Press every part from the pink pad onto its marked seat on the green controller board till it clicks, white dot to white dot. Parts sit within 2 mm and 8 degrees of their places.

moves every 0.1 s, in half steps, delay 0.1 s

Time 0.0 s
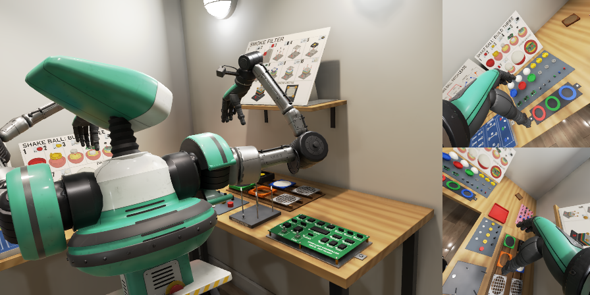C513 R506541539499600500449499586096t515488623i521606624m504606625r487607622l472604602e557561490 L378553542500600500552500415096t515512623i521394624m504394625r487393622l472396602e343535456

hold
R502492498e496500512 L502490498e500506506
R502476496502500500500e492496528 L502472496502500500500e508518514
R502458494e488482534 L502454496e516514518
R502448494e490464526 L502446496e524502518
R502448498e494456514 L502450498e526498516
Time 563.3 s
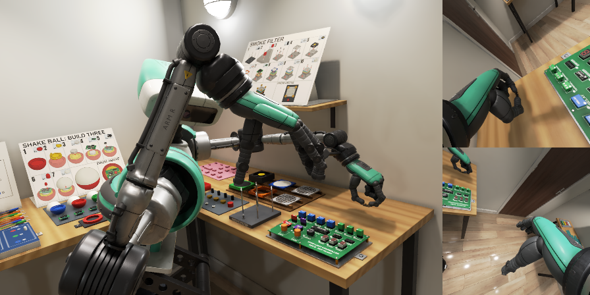C513 R516540374501600499600500507096t515488623i521606624m504606625r487607622l472604602e454563351 L601606487501600498424502565005t518468607i518440608m506455564r490458558l478459552e520563560

L546500594502446500500
L542500598500446500500t499496497r500499499
L536502596500448498500e488488526
L530510588500452498500
L518532558502468500500
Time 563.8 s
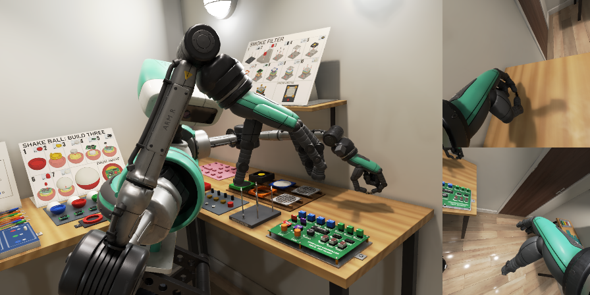C513 R516540374500600499600500507096t515488623i521606624m504606625r487607622l472604602e454563351 L612607511502600498403503526005t517467606i518440608m506455564r490457557l478459552e518561566

L506552526502486500500
L502550506
L500536502
L500524500
L498518500
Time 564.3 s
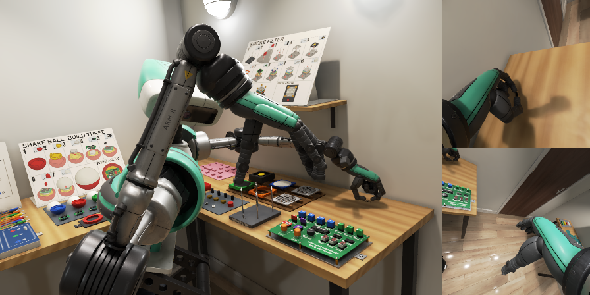C513 R516540374500600499600500507096t515488623i521606624m504606625r487607622l472604602e454563351 L614618516502600499401502515005t517467606i518440609m506455564r490457557l478459552e517565567

L498512498
L500506500
L500502500
hold
hold
hold
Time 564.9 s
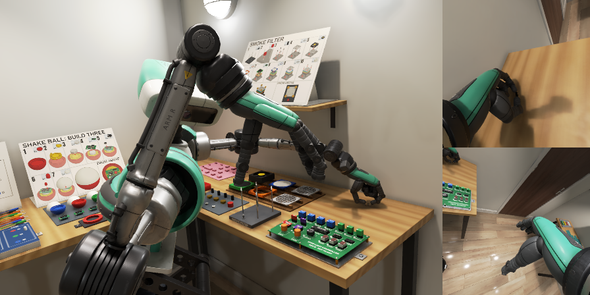C513 R516540374500600499600500507096t515488623i521606624m504606625r487607622l472604602e454563351 L614620516502600499401503515005t517467606i518440609m506455564r490457557l478459552e517567567

hold
L500502500
L500504500
L500504500
L500504500
L498504500
hold
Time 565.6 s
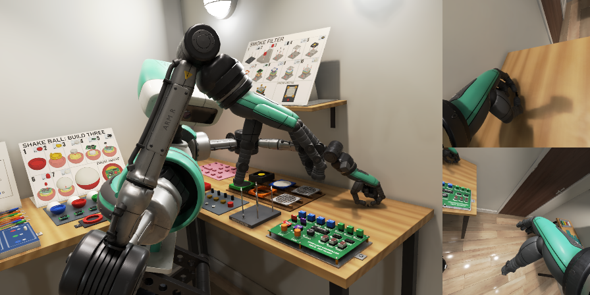C513 R516540374500600499600500507096t515488623i521606624m504606625r487607622l472604602e454563351 L614621516502600499401502515005t517467606i518440609m506455564r490457557l478459552e517567567

L500502500
L500502500
L500502500t500497499
hold
L500502500
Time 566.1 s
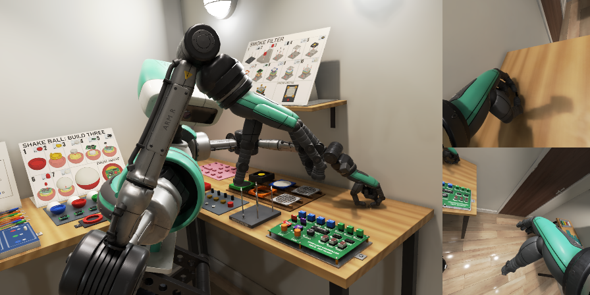C513 R516540374500600499600500507096t515488623i521606624m504606625r487607622l472604602e454563351 L614622516502600499401502515005t517467606i518440608m506455564r490457557l478459552e517567567

hold
L500502500
hold
L500502500
hold
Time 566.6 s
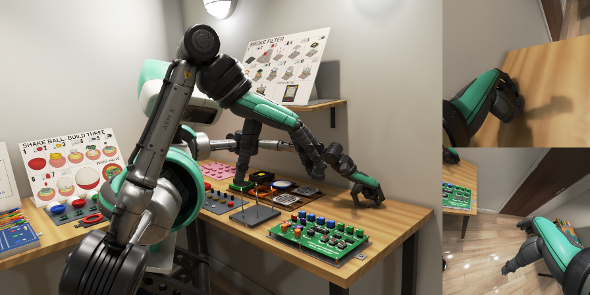C513 R516540374501600499600500507096t515488623i521606624m504606625r487607622l472604602e454563351 L614622516502600499401503515005t517468607i518440608m506455564r490457557l478459552e517568567

L500500500
hold
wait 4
Lt500497498i500504498
Lt500499499i500501499
Lt500501500i500499500
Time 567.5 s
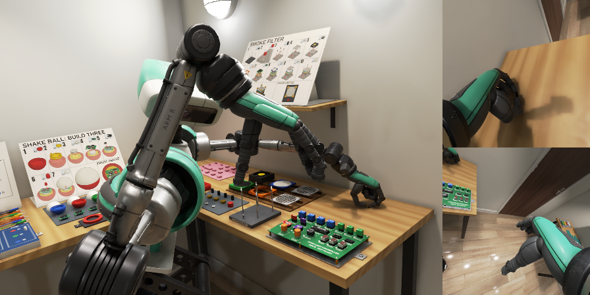C513 R516540374501600499600500507096t515488623i521606624m504606625r487607622l472604602e454563351 L614622516502600499401503515005t517468607i518440608m506455564r490457557l478459552e517568567

Lt500502500
L500498500t500503500i500498500
Lt500503500i500497500
Lt500504500i500495500
Lt500502500i499496500m500501504r500500503l500501503
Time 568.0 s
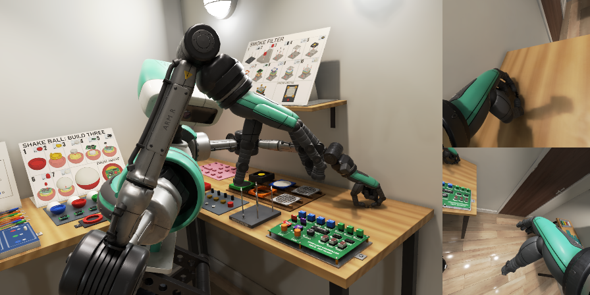C513 R516540374500600499600500507096t515488623i521606624m504606625r487607622l472604602e454563351 L614622516502600499401502515010t517471606i518437608m506455564r490457557l478459552e517568567

Lm500501507r500500504l500501504
Lm500501507r500500504l500501502
Lm500500505r500502505l500500502
Lm500500503
Lm500500502r500501503l500500503
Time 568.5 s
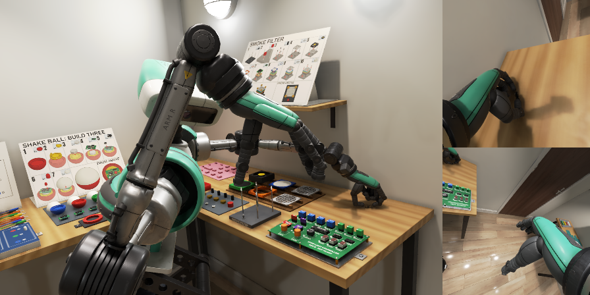C513 R516540374500600499600500507096t515488623i521606624m504606625r487607622l472604602e454563351 L614622516502600499401503515012t517473606i517434608m506457572r490459564l478460556e517568567

L498500500494504500500l501500502
L498498502488506500500r500500501
L500498504478506502500l501500501
L502498502468502506500
L500500504462500508500l500501501
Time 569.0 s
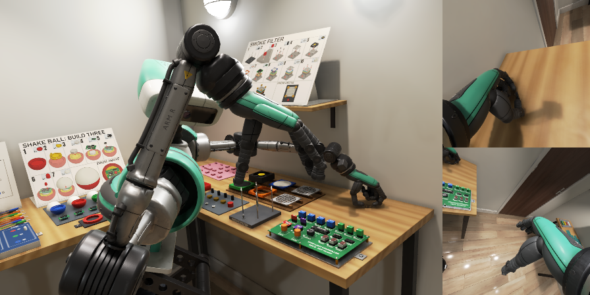C513 R516540374501600499600500507096t515488623i521606624m504606625r487607622l472604602e454563351 L614622516501599487402503519012t517473606i517434608m506457574r490460566l479460559e516569569

L500500504462500506500
L500500504462500506500
L502500504462500506500
L502500504466500506500
L500500502472500506500
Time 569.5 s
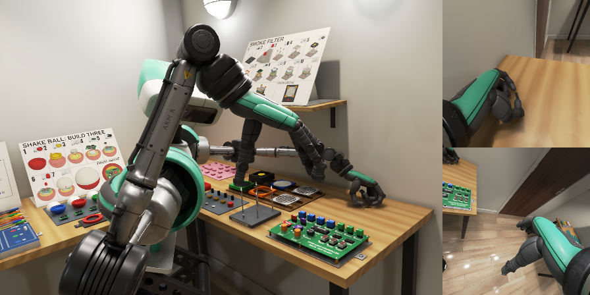C513 R516540374501600499600500507096t515488623i521606624m504606625r487607622l472604602e454563351 L614622515494587451402503517012t517473606i517434608m506457574r490460566l478461559e513579571

L500500502482500504500
L500500500490500502500
hold
hold
L498500500
hold
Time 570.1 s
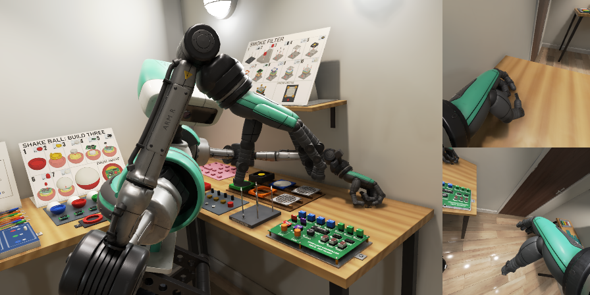C513 R516540374501600499600500507096t515488623i521606624m504606625r487607622l472604602e454563351 L614622515492582443402502517012t517473606i517434608m506457574r490460566l478461559e513581570

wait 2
L500500502
L498502504500498500500
hold
L498502502
hold
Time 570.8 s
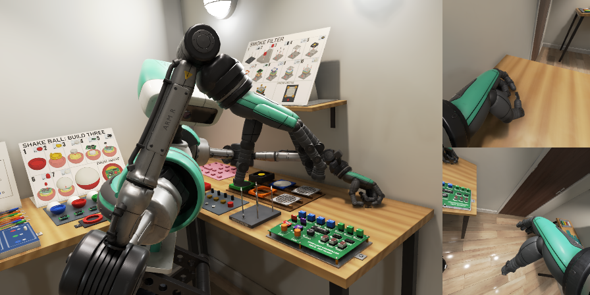C513 R516540374500600499600500507096t515488623i521606624m504606625r487607622l472604602e454563351 L613622516493582443401502516012t517473606i517434608m506457574r490460566l478461559e512581571

hold
L500500500
L500502500
L500502500
hold
L500500500
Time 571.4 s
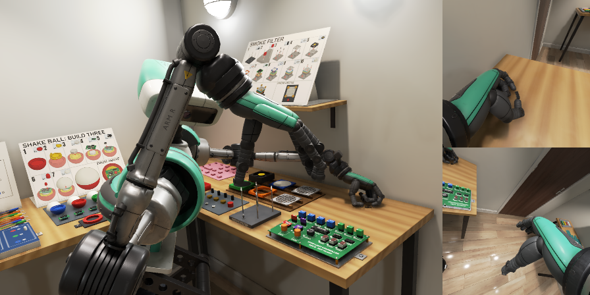C513 R516540374500600499600500507096t515488623i521606624m504606625r487607622l472604602e454563351 L613623516493582443401502516012t517473606i517434608m506457574r490460566l478461559e512581571

hold
L500502500
hold
L500500500l501500500
hold
hold
hold
Lt501499500
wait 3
L498500500502500500500i500502500
Lt500496500i501505500
Li501506500
